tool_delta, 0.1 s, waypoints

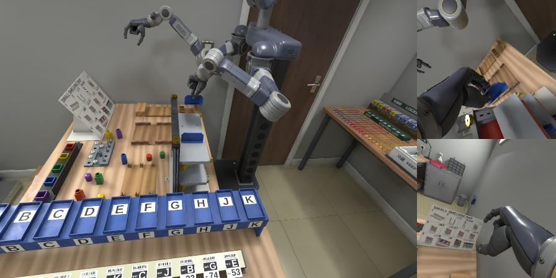R -393 291 1222, -39 91 -12, -92 -38 13, 36, tips 15 11 124, 23 82 126, 6 40 64, -10 40 66, -22 40 59. L -24 440 891, -31 95 -9, 13 -6 -99, 0, tips 15 -40 124, 22 -53 125, 5 -52 125, -10 -41 58, -20 -36 58. Base. Camera 1610, 6 61 79, 100 -10 0

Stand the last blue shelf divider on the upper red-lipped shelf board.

R499500500500500500499t500500500i500500500m500499500r500500498l501500499 L499600506506501496500t503474488i498512495m500515492r500500500l501499500 B500500500
